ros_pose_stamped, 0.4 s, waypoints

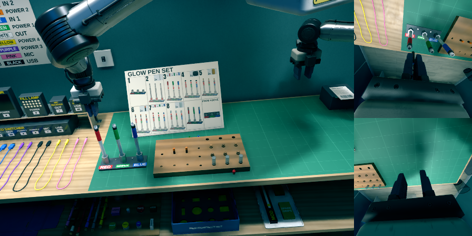R 210 -260 249, 0 0 -100, -39 -92 0, 32. L 445 520 256, 0 0 -100, -46 -89 1, 7. Base. Camera -465 608 770, 75 -34 -56, -47 -88 -9
right_pose: {position: {x: 0.2096, y: -0.2597, z: 0.2488}, orientation: {x: 0.980, y: -0.199, z: 0.000, w: 0.000}}
right_gripper: {position: 0.0324}
left_pose: {position: {x: 0.4453, y: 0.5200, z: 0.2563}, orientation: {x: 0.971, y: -0.239, z: -0.001, w: 0.002}}
left_gripper: {position: 0.0066}
base: {forward: 0.0000, left: 0.0000, turn_left: 0.000}

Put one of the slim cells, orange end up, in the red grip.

right_pose: {position: {x: 0.2098, y: -0.2603, z: 0.2486}, orientation: {x: 0.980, y: -0.199, z: 0.000, w: 0.000}}
left_pose: {position: {x: 0.4479, y: 0.5303, z: 0.2402}, orientation: {x: 0.971, y: -0.237, z: 0.001, w: -0.001}}
left_gripper: {position: 0.0044}
base: {forward: 0.0001, left: 0.0004, turn_left: 0.000}
